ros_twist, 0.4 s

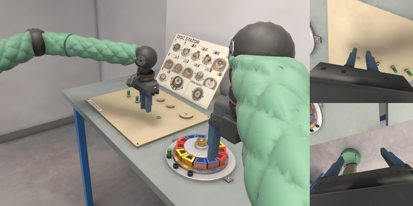R 586 -430 1124, 0 0 -100, 0 -100 0, 110. L 790 177 931, 0 0 -100, -5 100 0, 28. Camera 245 -657 1437, 52 73 -44, 82 -57 2

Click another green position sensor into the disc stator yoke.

right_twist: {linear: {x: 0.000, y: 0.001, z: 0.000}, angular: {x: 0.00, y: 0.00, z: 0.00}}
right_gripper: {position: 0.110}
left_twist: {linear: {x: 0.074, y: 0.281, z: -0.001}, angular: {x: 0.01, y: 0.00, z: 0.14}}
left_gripper: {position: 0.028}
